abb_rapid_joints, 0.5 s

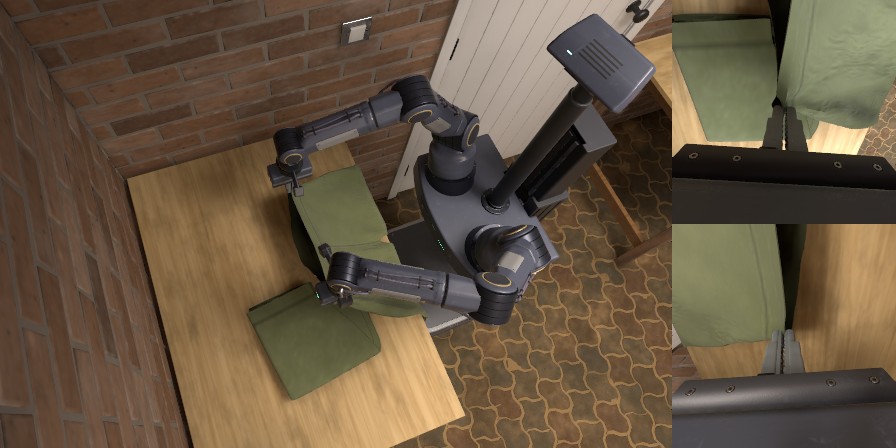R joints -30 45 -43 70 9 73 -96, 569 -204 165, 1 -1 -100, 100 0 1, 2. L joints 7 45 39 67 -45 86 -58, 568 142 185, 1 0 -100, -100 0 -1, 3. Torso joints 523. Base. Camera 762 417 1448, -20 -34 -92, -93 37 6
T_ROB_R: MoveAbsJ [-29.9,45.0,-43.2,69.6,9.1,72.5,-96.0], vmax, fine, tool0;
T_ROB_R: g_MoveTo 1.9;
T_ROB_L: MoveAbsJ [6.5,45.4,38.8,67.0,-45.2,86.2,-57.6], vmax, fine, tool0;
T_ROB_L: g_MoveTo 2.9;
Set_torso [523.2];
Set_base [0.0,0.0,0.0];

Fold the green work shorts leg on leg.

T_ROB_R: MoveAbsJ [-22.3,55.2,-41.2,58.7,13.7,67.6,-97.7], vmax, fine, tool0;
T_ROB_R: g_MoveTo 0.0;
T_ROB_L: MoveAbsJ [4.1,55.5,35.3,56.4,-50.2,80.6,-60.8], vmax, fine, tool0;
T_ROB_L: g_MoveTo 0.3;
Set_base [0.0,0.1,0.0];
